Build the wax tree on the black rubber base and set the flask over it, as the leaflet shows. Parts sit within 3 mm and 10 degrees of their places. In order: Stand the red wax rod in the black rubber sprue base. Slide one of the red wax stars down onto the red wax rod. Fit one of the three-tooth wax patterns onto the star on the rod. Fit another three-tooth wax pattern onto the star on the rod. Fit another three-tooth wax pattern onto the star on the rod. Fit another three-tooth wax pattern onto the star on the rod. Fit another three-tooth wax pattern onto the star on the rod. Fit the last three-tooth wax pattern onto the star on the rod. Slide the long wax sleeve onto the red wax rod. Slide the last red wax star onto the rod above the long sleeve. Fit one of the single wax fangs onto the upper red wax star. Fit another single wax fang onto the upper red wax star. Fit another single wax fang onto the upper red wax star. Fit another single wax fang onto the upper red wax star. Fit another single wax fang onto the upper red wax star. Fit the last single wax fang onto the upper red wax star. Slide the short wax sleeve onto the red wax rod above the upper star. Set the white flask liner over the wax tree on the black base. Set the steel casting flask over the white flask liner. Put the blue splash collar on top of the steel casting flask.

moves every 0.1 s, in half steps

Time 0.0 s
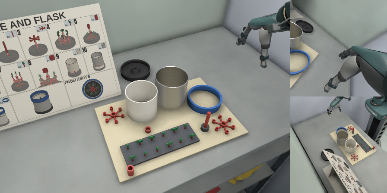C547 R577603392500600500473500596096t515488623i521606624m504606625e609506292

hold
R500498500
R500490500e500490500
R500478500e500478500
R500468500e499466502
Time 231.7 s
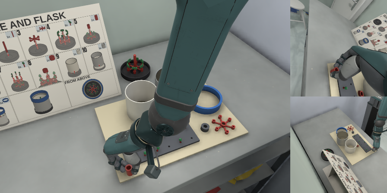C547 R485638317508599493406509533013t515522625i520550623m505550622e530497309

hold
Rt499504500i500497499
Rt500504500i500498499
R500492500t500505500i501500500m500498500
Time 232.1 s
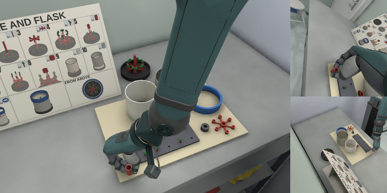C547 R485638317508599493406509533012t514523626i521549623m505551622e530498309

R500484500
R500476500
R502474501t501501499i499500499m500499499
R502484501t502499499m500498498
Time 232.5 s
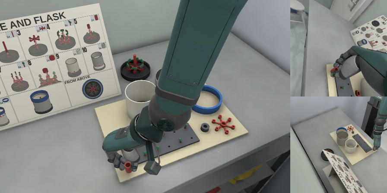C547 R485634317508599493406509533012t514524626i521551624m505551622e532494309

R500494500t502498499
Rt502500499i500498499m500497498
Rt501503499m500498499
R502498501t500506499m500498500
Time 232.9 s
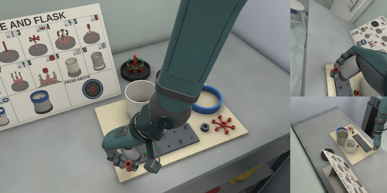C547 R485633317508599493406509533013t516522625i521550622m505549621e532493308

R499484507
R498468519500504500500
R495458540500508500500t498504500i500499500m499501500
R496454561501512498500t497504500i500498500m499502501
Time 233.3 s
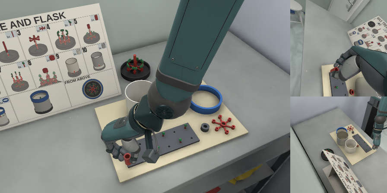C547 R484627321507599493407509536012t516523625i521550623m505550622e535489310

R491450583501516498500t496504500m499502501
R491448599501518498500
R493448610501520498500t499504500i500497499m501499499
R495450617500520500500t502503500m501498498
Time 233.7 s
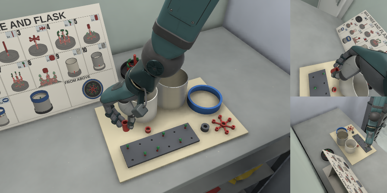C547 R482617341507599492412510547012t512524625i521550623m504552623e542483317

R495456620500522500500
R498462622500522500500
R503474626500520500500
R505488626500520500500
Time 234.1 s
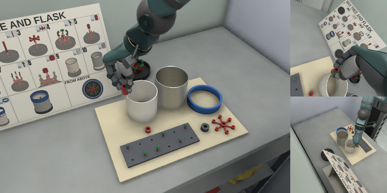C547 R482609365506599491421511560012t514523625i521549623m505551621e547483326

R507500627500520500500
R510510627500520500500
R511514628502520501500
R513514627502520504500
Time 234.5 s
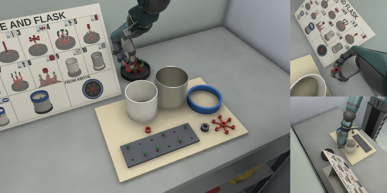C547 R483610391505599489430511571012t514523626i521549623m505551621e549492338

R512512621502518504500
R513510614503516503500
R511512597503514503500
R509516577503510503500
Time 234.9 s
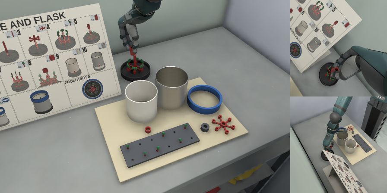C547 R485613415502599490439509579012t514523626i521549623m505551621e551504348

R505522551502506501500
R504524529502504501500
R503518513
hold
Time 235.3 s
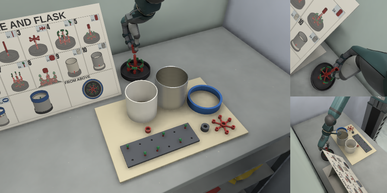C547 R486617422501599490442509581012t514523626i521549623m505551621e551511351

hold
hold
R501506498497508503500
R501512498495514506500
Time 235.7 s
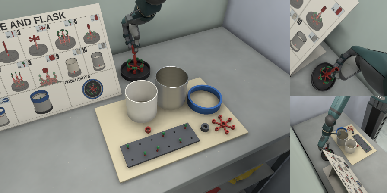C547 R486618422499599489445509583012t514523625i521549623m505551621e551511351

R503514500495510503500
R503512500
R500516500500502500500
R500522500
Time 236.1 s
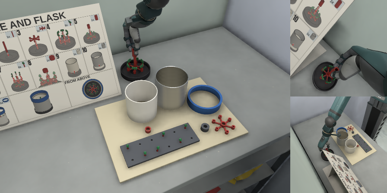C547 R486621422497599487447509585012t514523625i521549623m505551621e551513352

R500528500
R500534500
R500538500
R500538500
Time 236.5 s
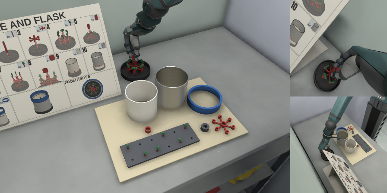C547 R486628422497599487447510585012t514523626i521549623m505551621e550519353

R500530500
R500518500
hold
hold
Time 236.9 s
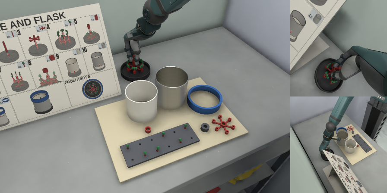C547 R486632422497599487447509585012t514523626i521549623m505551621e550522353

hold
R500500500500500500500t502495500i500501500m500498500
Rt504492500i500502500
Rt505492500m500498500
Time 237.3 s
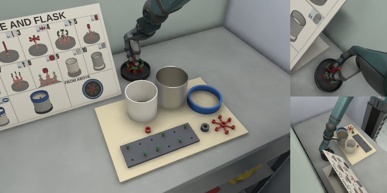C547 R486632422497599487447509585017t516518626i521551623m505549621e550522353

Rt502492500i499500500
Rt498493500m500501501
Rt497494499m500501500
Rt497495499m500501500
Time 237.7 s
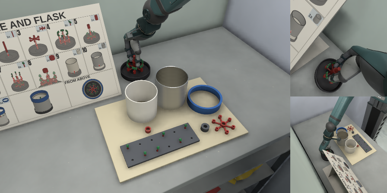C547 R486632422497599487447509585025t516510625i520550623m505550622e550522353

hold
Rt499500500
Rt500502500
hold
Rt500502500
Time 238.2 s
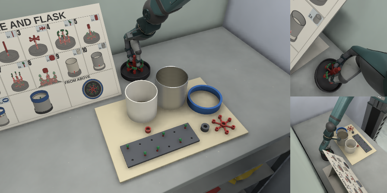C547 R486632422497599487447509585025t515510625i520550623m505550622e550522353

Rt500503499
R500496503
R499492504t500502500
R497482503
R500474500
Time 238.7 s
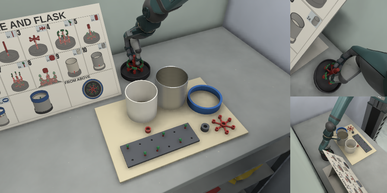C547 R486630422497599487447509585022t515513624i520550623m505550622e550521353

R501462498
R501454498
R500454500
R500464500
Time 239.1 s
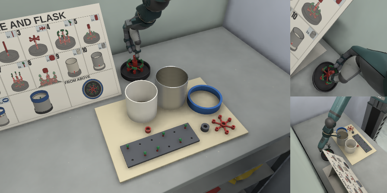C547 R486621422497599487447509585022t515513625i520550623m505550622e551514352

R499480502
hold
R500500500
hold
Rt500507500i501510503m500493494
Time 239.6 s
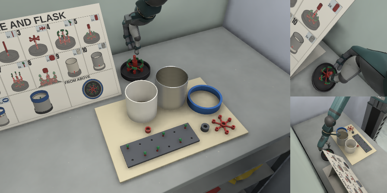C547 R486619422497599487447509585022t515513625i520550623m505550622e551513352

Ri500507501m501487491
Ri500511502m501487490
Ri499517503m501488489
Ri500517503m500489488
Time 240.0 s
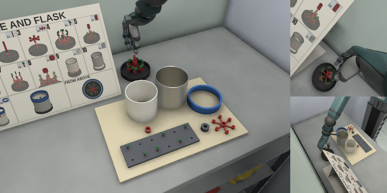C547 R486619422497599487447509585015t515519625i520563626m506536610e551513352

Ri500517502m500490489
Ri500517500m500494490
Ri500517500m500497493
Ri500517498m500499494
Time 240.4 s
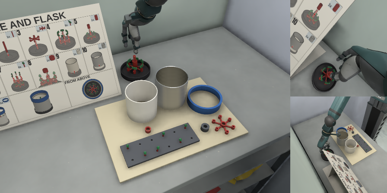C547 R486619422497599487447509585022t515520625i520586628m506526597e551513352

Ri501514498m500500495
Ri501512498m500500495
Rm500500495
Ri500506498m500500495
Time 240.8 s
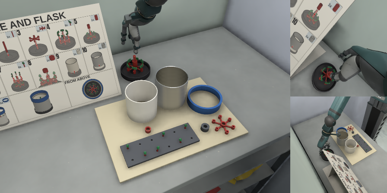C547 R486619422497599487447509585029t515520625i521602625m506526591e551513352

R503500497m500501495
R511500483501498498500m500501495
R522502467503496500500m500501495
R535500448506494499500m500501495
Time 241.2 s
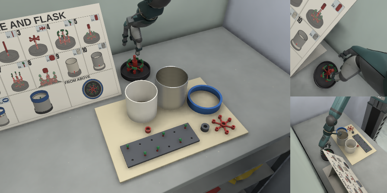C547 R487619420498599488447509584031t515520625i521604625m506527585e552509351

R542504436504492498500m500501495
R538506438504492498500m500502496
R529512449503492497500m500502496
R515524466m500502496
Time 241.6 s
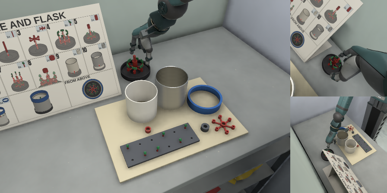C547 R496620407499600491442506581032t515520625i521604625m506529578e553499347

R502534481500498500500m500502496
R498534493m500502496
R498528499m500502496
R500516500m500503496
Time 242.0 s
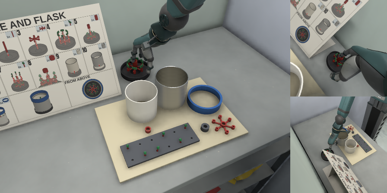C547 R496627405499600492441506580033t515520625i521604625m506532573e552503348

Rm500503496
Rm500503497
Rm500503497
Rm500503497
R502504501m500503497
